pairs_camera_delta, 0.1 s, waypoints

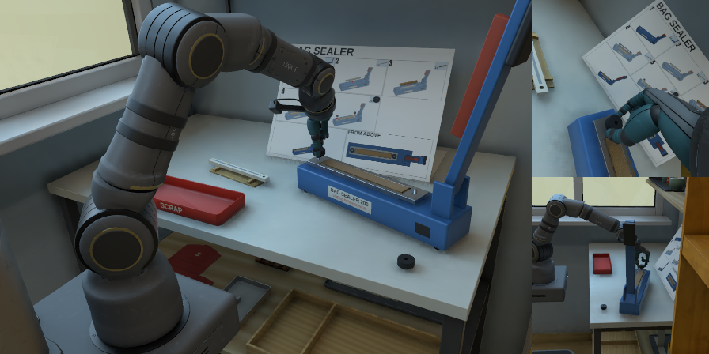R 116 -61 1003, 8 90 44, 28 -44 85, 12, tips 13 22 104, 14 55 105, 5 36 56. Base. Camera 484, -7 -90 -43

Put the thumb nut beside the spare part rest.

position x=-1 y=-3 z=-2 rotation rx=+0.1 ry=-0.6 rz=-0.2 grip=-12 thumb thumb_x=+1 thumb_y=+9 thumb_z=-2 index index_x=+1 index_y=-11 index_z=-3 middle middle_x=+0 middle_y=+0 middle_z=+0 | base forward=+0 left=+0 turn_left=+0.0
